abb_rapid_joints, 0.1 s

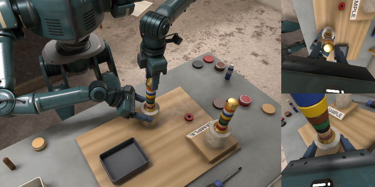R joints 59 15 -84 98 -141 36 -155, 448 168 70, 34 78 -53, 92 -40 1, 71. L joints 118 40 -107 102 -69 87 142, 450 173 231, 0 0 -100, 99 -10 0, 45. Torso joints 362. Base. Camera 932 -81 784, -60 27 -75, 40 92 0
T_ROB_R: MoveAbsJ [59.3,14.5,-84.1,97.5,-141.0,36.4,-155.2], vmax, fine, tool0;
T_ROB_R: g_MoveTo 71.5;
T_ROB_L: MoveAbsJ [117.7,40.5,-107.5,101.7,-69.4,87.2,141.7], vmax, fine, tool0;
T_ROB_L: g_MoveTo 45.2;
Set_torso [361.8];
Set_base [0.0,0.0,0.0];

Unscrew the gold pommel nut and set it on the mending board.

T_ROB_R: g_MoveTo 61.6;
T_ROB_L: MoveAbsJ [115.6,40.8,-104.5,101.8,-71.1,89.1,117.6], vmax, fine, tool0;
T_ROB_L: g_MoveTo 50.7;
